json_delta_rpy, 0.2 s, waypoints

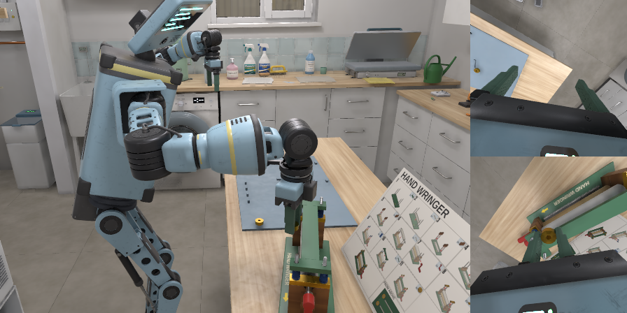R 294 -689 219, 0 1 -100, 74 68 1, 27. L 388 304 336, 0 0 -100, 0 100 0, 110. Base. Camera -57 -1338 689, 29 88 -38, 95 -32 -1

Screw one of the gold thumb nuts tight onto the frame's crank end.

{"right": {"position": {"x": -15.9, "y": -41.9, "z": -2.0}, "rotation": {"roll": -0.5, "pitch": 0.0, "yaw": 0.5}, "grip": 0.00}, "left": {"position": {"x": -0.1, "y": -0.1, "z": -0.6}, "rotation": {"roll": 0.0, "pitch": 0.1, "yaw": 0.0}}, "base": {"forward": 0.0, "left": 0.1, "turn_left": 0.0}}
